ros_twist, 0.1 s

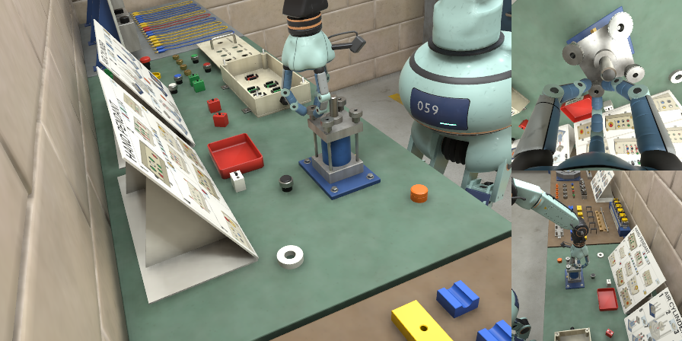R 450 -78 151, -1 0 -100, 99 15 -1, 19, tips 0 -17 147, 15 8 146, -16 10 147. Base. Camera 1046 455 546, -52 -65 -55, -71 69 -15

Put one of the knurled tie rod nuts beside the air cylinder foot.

twist: {linear: {x: 0.000, y: 0.000, z: 0.000}, angular: {x: 0.00, y: 0.00, z: 0.00}}
gripper: {position: 0.004}
thumb: {thumb_x: 0.000, thumb_y: -0.010, thumb_z: 0.000}
index: {index_x: 0.000, index_y: 0.000, index_z: 0.000}
middle: {middle_x: 0.000, middle_y: 0.000, middle_z: 0.000}
cmd_vel: {linear: {x: 0.000, y: 0.000}, angular: {z: 0.00}}
